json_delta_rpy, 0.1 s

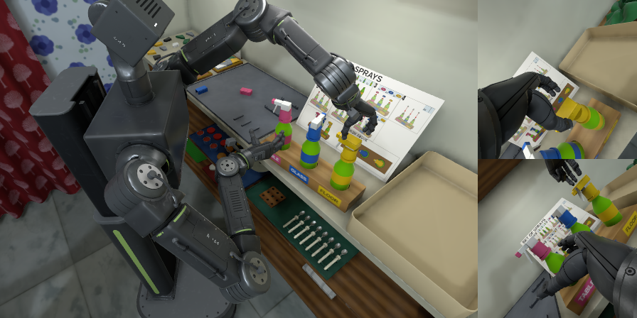R 367 131 984, 20 98 0, 98 -20 0, 81, tips 13 -11 103, 18 89 104, 3 89 105, -10 90 102, -23 85 87. L 593 5 1074, 1 -1 -100, -95 -30 0, 56, tips 12 -5 104, 20 -73 105, 5 -73 105, -8 -34 53, -18 -33 48. Base. Camera 285 -564 1569, -1 70 -71, 100 -2 -4

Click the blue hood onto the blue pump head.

{"right": {"position": {"x": 0.1, "y": -0.5, "z": 0.1}}, "left": {"position": {"x": -3.4, "y": 22.2, "z": 7.5}, "rotation": {"roll": 0.2, "pitch": 0.0, "yaw": -0.3}, "grip": 0.68, "thumb": {"thumb_x": -0.1, "thumb_y": -1.3, "thumb_z": 0.0}}}
